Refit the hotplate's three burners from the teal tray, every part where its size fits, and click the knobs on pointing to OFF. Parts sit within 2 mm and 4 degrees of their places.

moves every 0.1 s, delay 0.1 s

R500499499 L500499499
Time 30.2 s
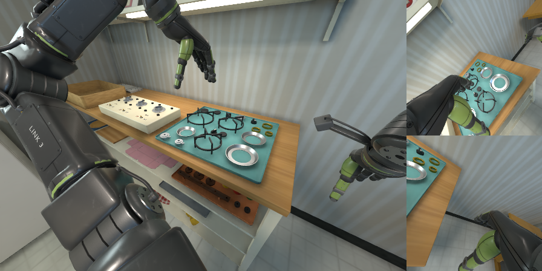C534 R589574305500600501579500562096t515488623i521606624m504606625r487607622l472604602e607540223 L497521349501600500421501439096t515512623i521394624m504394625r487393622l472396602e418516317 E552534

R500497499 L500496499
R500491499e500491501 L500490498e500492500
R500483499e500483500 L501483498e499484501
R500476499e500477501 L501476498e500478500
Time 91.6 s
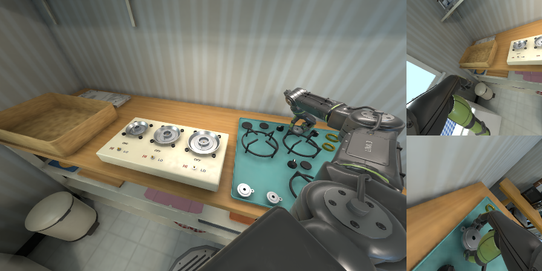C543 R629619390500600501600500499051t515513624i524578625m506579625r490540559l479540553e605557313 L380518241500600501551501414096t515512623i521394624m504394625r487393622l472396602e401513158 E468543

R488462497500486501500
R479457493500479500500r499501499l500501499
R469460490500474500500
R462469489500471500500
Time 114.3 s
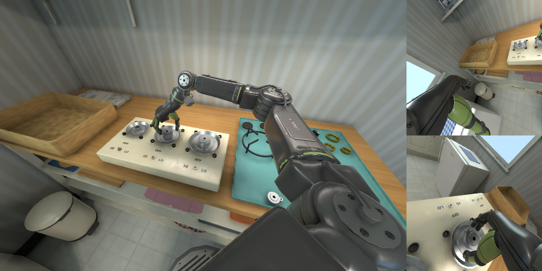C543 R465595362498600499404497472056t515511625i524582625m506582625r490542559l479540554e556554340 L380519241500600501551501414096t515512623i521394624m504394625r487393622l472396602e402513158 E468543

R552490459498488503500r500500504l501499504e552499485
R553492458498487504500r500500502e553501480
R553494457497487503500r500500502
R553496457497487503500l500500501
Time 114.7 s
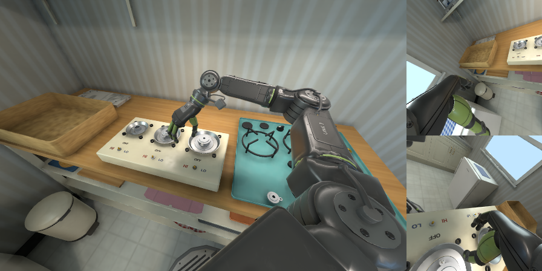C543 R485591345493600497411492456055t515512625i524582625m506582625r490541564l479539559e578553334 L380518241500600501551501414096t515512623i521394624m504394625r487393622l472396602e402513158 E468543

R552498458497487503500
R553499458497487503500
R552500458497487503500
R552502458497487502500
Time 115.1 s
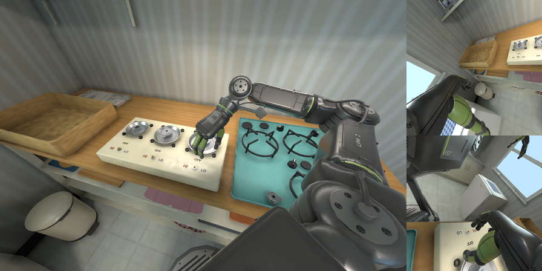C543 R508590326489599493421487440055t515512625i524582625m506582625r490541566l479539559e599555320 L380518241500600501551501414096t515512623i521394624m504394625r487393622l472396602e402513158 E468543

R551505459496487502500
R551508459496487502500
R550511459496488502500e529495448
R549516460496488502500e524496446
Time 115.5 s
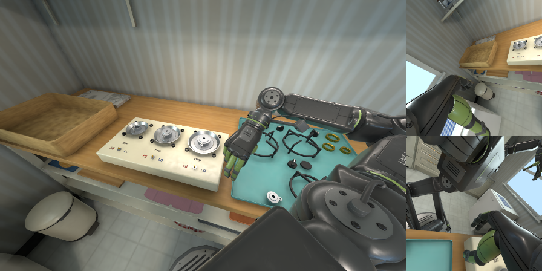C543 R530592308488598487434482427055t515512625i524582625m506582625r490541566l479539559e614553300 L380518241500600501551501414096t515512623i521394624m504394625r487393622l472396602e401513158 E468543

R547520462496488502500e518495448
R541521467497489502500
R532520474497491501500
R520516484498494500500
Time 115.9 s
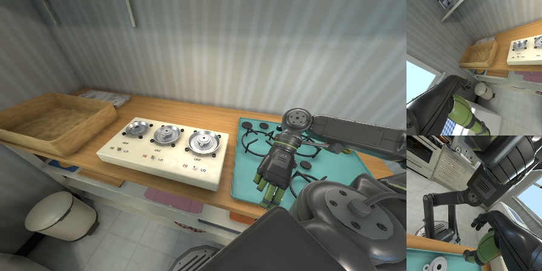C543 R550600292487597481448477418055t515512625i524582625m506582625r490541566l479539559e622550277 L380518241500600501551501414096t515512623i521394624m504394625r487393622l472396602e401513159 E468543

R509512493499497500500
R503507499
hold
hold
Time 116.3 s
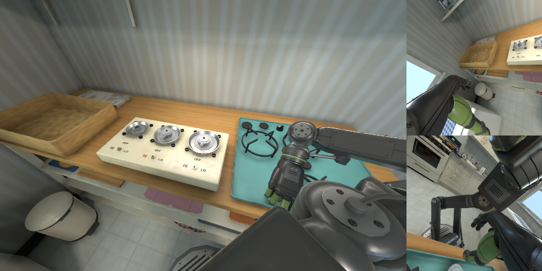C543 R556606287487597478453475415055t515512625i524582625m506582625r490541566l479539559e623548272 L380518241500600501551501414096t515512623i521394624m504394625r487393622l472396602e401513159 E468543

hold
hold
hold
R498500502
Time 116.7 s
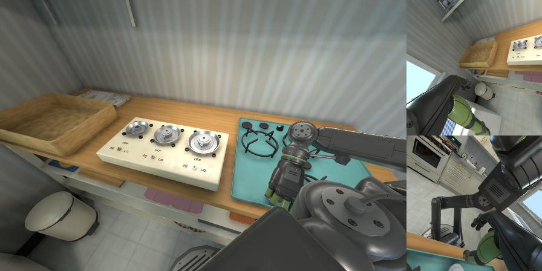C543 R556606287488597478453475415055t515512625i524582625m506582625r490541566l479539559e623548272 L380518241500600501551501414096t515512623i521394624m504394625r487393622l472396602e401513159 E468543

R497500502
hold
hold
hold
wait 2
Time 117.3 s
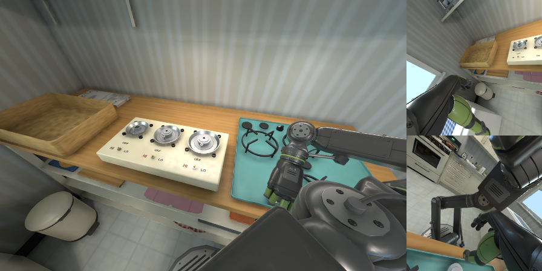C543 R555606287488597478453475415055t515512625i524582625m506582625r490541566l479539559e623549273 L380518241500600501551501414096t515512623i521394624m504394625r487393622l472396602e401513159 E468543

R500508502500499500500
R501515502
R501516502
R501513501
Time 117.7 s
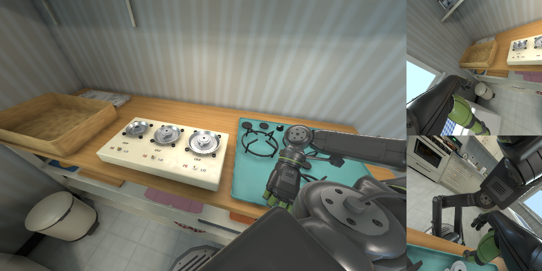C543 R556610287488597478454475415055t515512625i524582625m506582625r490541566l479539559e623549275 L380518241500600501551501414096t515512623i521394624m504394625r487393622l472396602e401513159 E468543

R500510501
R499507501
R499504501
R499502501
